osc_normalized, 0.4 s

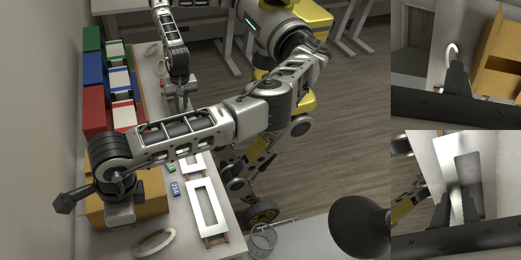R 344 0 22, 0 0 -100, 100 -1 0, 19. L 577 462 173, 10 -1 -99, -2 -100 0, 0. Base. Camera 505 737 711, -19 -65 -74, -96 28 0

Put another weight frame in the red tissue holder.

[0.000, 0.000, 0.000, 0.000, 0.000, 0.000, 1.00, -0.008, -0.290, 0.056, 0.000, 0.000, 0.000, 1.00, 0.000, 0.000, 0.000]
